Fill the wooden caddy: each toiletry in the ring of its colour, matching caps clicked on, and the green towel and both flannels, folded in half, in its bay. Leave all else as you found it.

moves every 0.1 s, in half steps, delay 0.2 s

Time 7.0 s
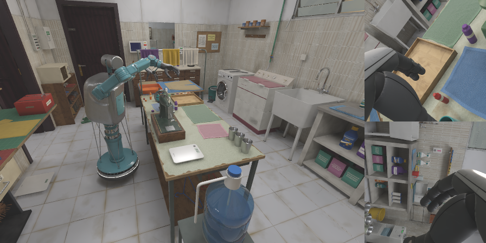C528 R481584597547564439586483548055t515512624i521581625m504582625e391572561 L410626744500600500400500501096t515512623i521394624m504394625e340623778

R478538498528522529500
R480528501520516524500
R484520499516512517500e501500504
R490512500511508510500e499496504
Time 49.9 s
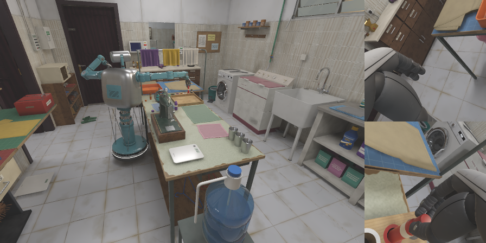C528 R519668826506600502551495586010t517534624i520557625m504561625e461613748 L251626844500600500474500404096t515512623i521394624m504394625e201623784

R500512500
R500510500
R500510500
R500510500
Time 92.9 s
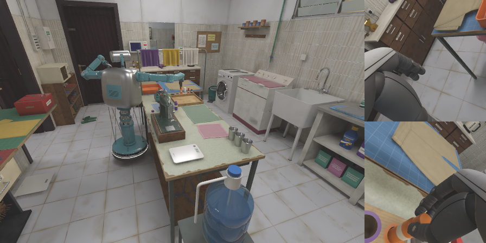C528 R494669818504600508501492600013t518531624i521558625m504561625e464617726 L251626844500600500474500404096t515512623i521394624m504394625e201622784

R500512500
R500510500
R500510500
R500510500
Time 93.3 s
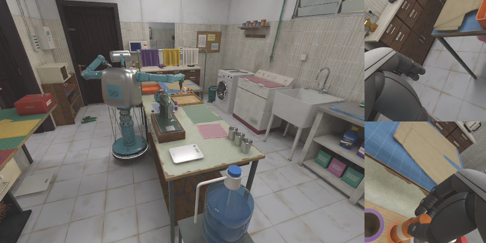C528 R494672818504600508501492600013t518531624i521558625m504561625e464617726 L251626844500600500474500404096t515512623i521394624m504394625e201622784

R498510500
R500510500t499514496i499493498m501493497
R500500498t499516495i499492497m501492497
hold
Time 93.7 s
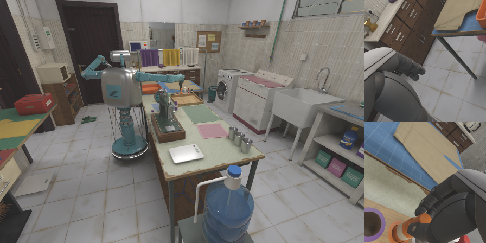C528 R494673818504600508501492600013t518531624i521558625m504561625e464617726 L251626844500600500474500404096t515512623i521394624m504394625e201622784

hold
hold
hold
hold
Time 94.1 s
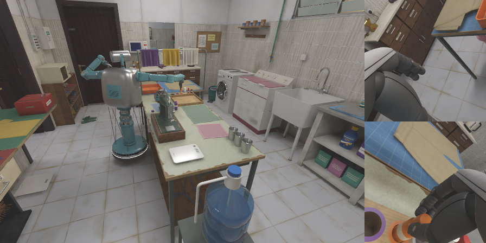C528 R494673818504600508501492600013t518531624i521558625m504561625e464617726 L251626844500600500474500404096t515512623i521394624m504394625e201622784

Rt500508498i500496499m500496498
Rt501500500i500500501m500499500
Rt500499500i500501500m500501500
Rt500499500i500501500m500502500
Rt500498500i500502499m500502500
Rt500498500i500503500m500503500
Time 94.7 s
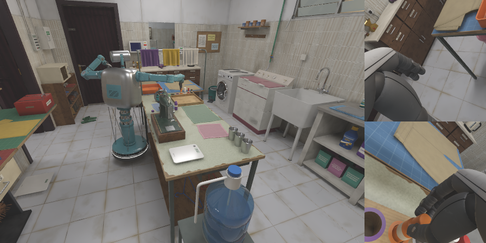C528 R494673818504600508501492600017t518529625i521559625m504562625e464617726 L251626844500600500474500404096t515512623i521394624m504394625e201622784

Rt499492500i500511500m500509500
Rt498488500i500516501m500514500
Rt498484499i500519500m500517500
Rt498482499i500519500m500517500
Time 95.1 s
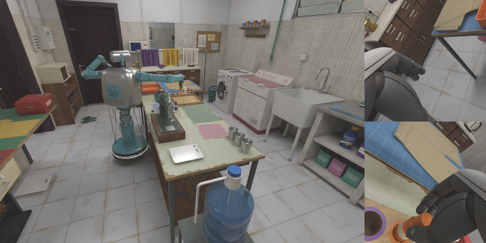C528 R494673818504600508501492600028t517524625i521566625m504569625e464617726 L251626844500600500474500404096t515512623i521394624m504394625e201622784

Rt499484500i500517500m500516500
hold
Rm500505500
hold
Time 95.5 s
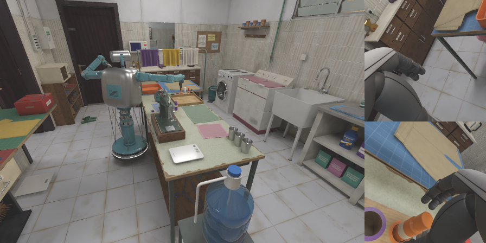C528 R494673818504600508501492600073t515503625i521591626m504591625e464617726 L251626844500600500474500404096t515512623i521394624m504394625e201622784

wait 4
R500488500
R500468500
R490452496500496500500
R477444492498486500500
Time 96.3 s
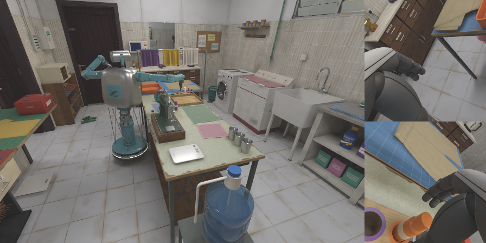C528 R494672818504600508501492600076t515501625i521592626m504592625e464617726 L251626844500600500474500404096t515512623i521394624m504394625e201622784

R465452488496476499500
R461472488496470501500
R461488488496466501500
R461496488494464501500
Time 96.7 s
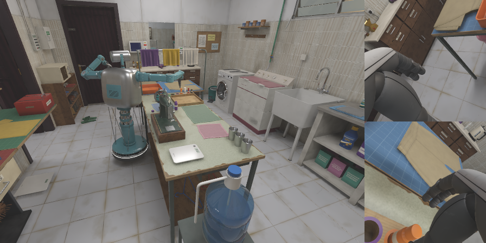C528 R490662816504600507491494599076t515501625i521592626m504592625e464615724 L251626844500600500474500404096t515512623i521394624m504394625e201622784

R460496487494462501500
R462496486496462501500
R462498484496464501500
R460500483496464501500
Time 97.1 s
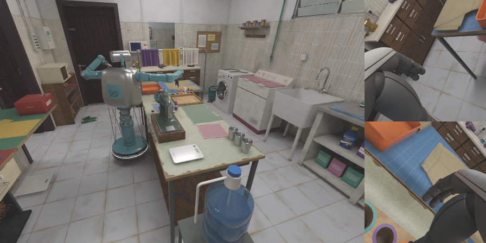C528 R481660813502600504465497594076t515501625i521592626m504592625e464615725 L251626844500600500474500404096t515512623i521394624m504394625e201622784

R456500483496462501500
R455498480496462501500
R455500478498464502500
R453502476500464502500
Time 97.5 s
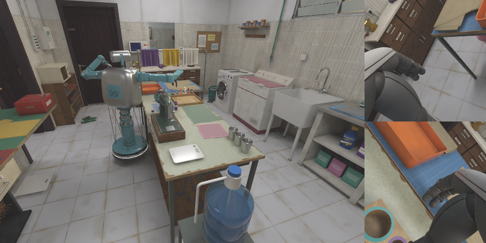C528 R472659810501600502441499581076t515501625i521592626m504592625e464615726 L251626844500600500474500404096t515512623i521394624m504394625e201622784

R456502475500464500500
R456500473500462500500
R456502471498462500500
R456504469498464502500
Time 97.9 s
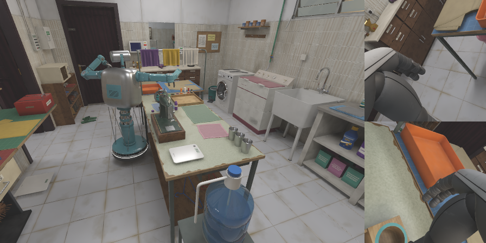C528 R461660804500600501419500559076t515501625i521592626m504592625e464615724 L251626844500600500474500404096t515512623i521394624m504394625e201622784

R456504469500464502500
R455504466500464500500
R453506464500462500500
R452508460498462502500
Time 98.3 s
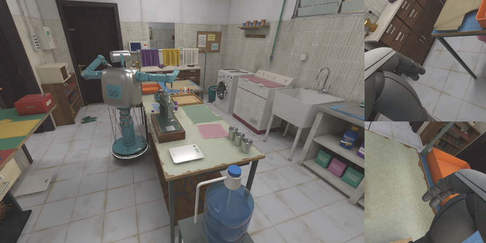C528 R453660798500600501407500538076t515501625i521592626m504592625e464615723 L251626844500600500474500404096t515512623i521394624m504394625e201622784

R449508455498464502500
R444508448500464500500
R437510441500464500500
R432514434500468502500
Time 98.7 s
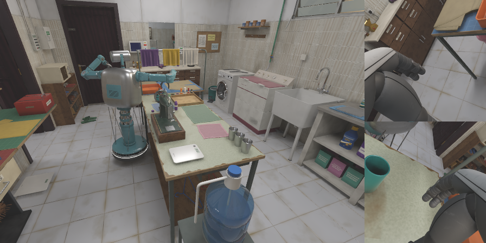C528 R442662790500600500401500511076t515501625i521592626m504592625e464615721 L251626844500600500474500404096t515512623i521394624m504394625e201622784

R432522430500474502500
R435528427500478502500
R446528434498484502500
R463520453498490500500
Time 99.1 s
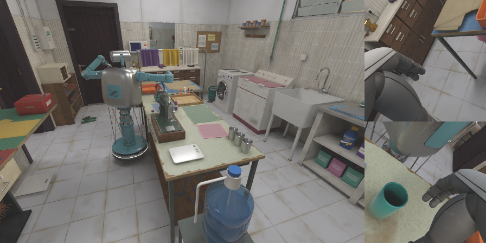C528 R426666774500600501401500485076t515501625i521592626m504592625e462613711 L251626844500600500474500404096t515512623i521394624m504394625e201622784

R482510475
R493504491500498502500
hold
hold
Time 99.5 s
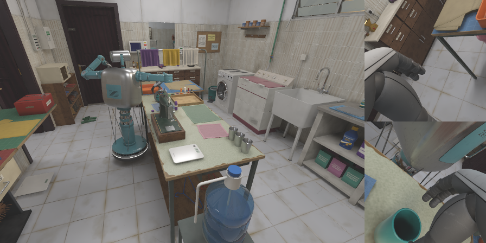C528 R419669765500600500402500478076t515501625i521592626m504592625e461612707 L251626844500600500474500404096t515512623i521394624m504394625e201622784

R500500500
R500506498
R500518498
R500534498
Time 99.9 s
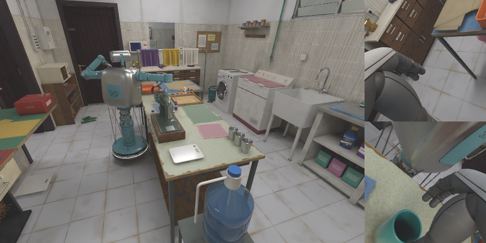C528 R419669765499600500403499478076t515501625i521592626m504592625e461612707 L251626844500600500474500404096t515512623i521394624m504394625e201622784

R500548498500502498500
R500548498
R500534498
R500518498
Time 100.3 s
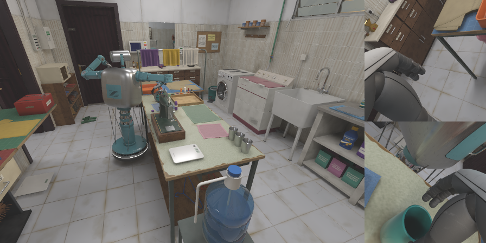C528 R419678765500600500402500479076t515501625i521592626m504592625e462613708 L251626844500600500474500404096t515512623i521394624m504394625e201622784

hold
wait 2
R500500502t500504500i500496500m500495500
hold
R500500500i500496500m500495500
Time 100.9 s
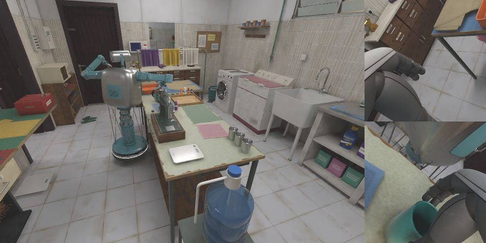C528 R419681764500600500402500479076t515501625i521592626m504592625e462613709 L251626844500600500474500404096t515512623i521394624m504394625e201622784

Rt500504500i500496500m500495500
Ri500496500m500495500
Rt500504500i500495500m500495500
Rt500504500i500495500m500495500
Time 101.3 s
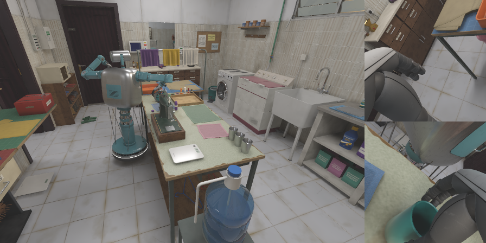C528 R419681765500600500402500479066t515505625i521587625m504586625e462613709 L251626844500600500474500404096t515512623i521394624m504394625e201622784

Ri500495500m500495500
Rt500504500i500495500m500495500
Rt500504500i500495500m500495500
Rt500504500i500495500m500498500
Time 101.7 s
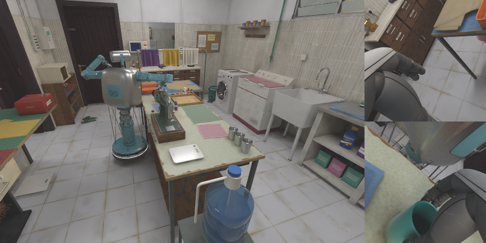C528 R419681765500600500402500479056t516510625i521581625m504580625e462613709 L251626844500600500474500404096t515512623i521394624m504394625e201622784

Rt500499500i500495500m500501500
Rt500504500i500498500m500498500
Rt500511499i500495499m500496499
Rt501519497i500491498m500494498
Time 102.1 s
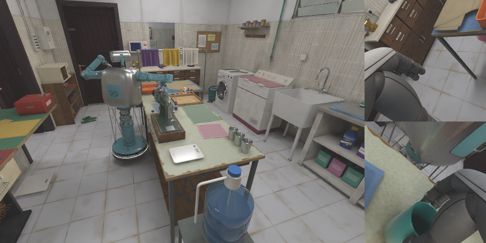C528 R419681765500600500402500479052t516510625i521576626m504578626e462613709 L251626844500600500474500404096t515512623i521394624m504394625e201622784

Ri500490498m500494498
Rt501519497i499488498m500492498
hold
hold
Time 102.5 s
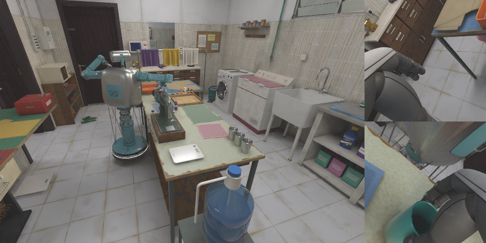C528 R419681765500600500402500479049t516513624i521576625m504577625e462613709 L251626844500600500474500404096t515512623i521394624m504394625e201622784

R500482500
R502460502
R510442512498504500500
R520436526498510500500
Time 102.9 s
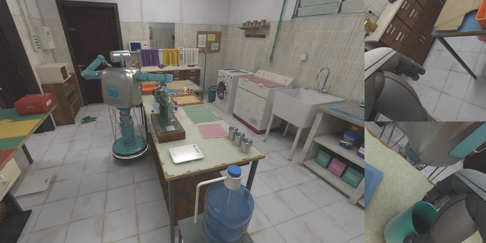C528 R419678765500600500402500479049t516513624i521576625m503577625e462613708 L251626844500600500474500404096t515512623i521394624m504394625e201622784

R536448542500516500500
R550466555500522500500
R559482562500526500500
R560490565500528500500
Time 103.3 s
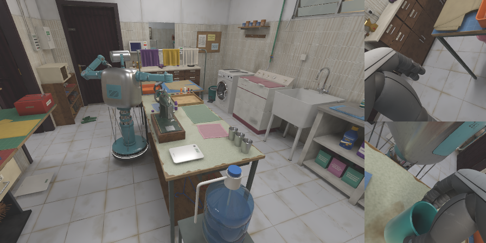C528 R425667771500600500401500488049t516513624i521576625m503577625e462612709 L251626844500600500474500404096t515512623i521394624m504394625e201622784

R560496565500528500500
R563498563500528500500
R563498561500528498500
R563498561502528498500t500518498
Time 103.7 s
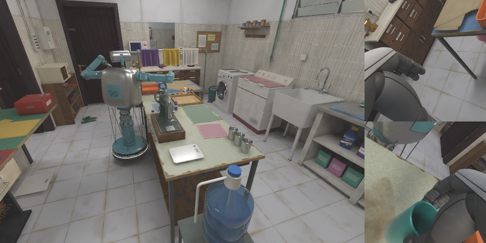C528 R438665785499600499400499508049t516513624i521576625m503577625e463615716 L251626844500600500474500404096t515512623i521394624m504394625e201622784

R565498561502530498500
R567500560500530498500
R568506556500528498500e499502542
R567514549500526498500e499504546
